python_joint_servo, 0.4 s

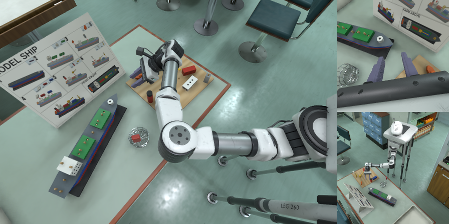R joints -31 98 96 104 132 98 -107, 844 -83 1006, 63 43 -64, 56 -83 0, 40. Torso joints 672. Base. Camera 556 268 1625, 13 -40 -91, -92 -38 3
arm.servo_j([-0.533, 1.703, 1.680, 1.822, 2.298, 1.710, -1.871])
arm.gripper.move(0.040)
torso.move(0.672)
base.move(0.000, 0.000, 0.000)

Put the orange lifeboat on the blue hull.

arm.servo_j([-0.224, 1.664, 1.775, 1.547, 2.248, 1.774, -2.020])
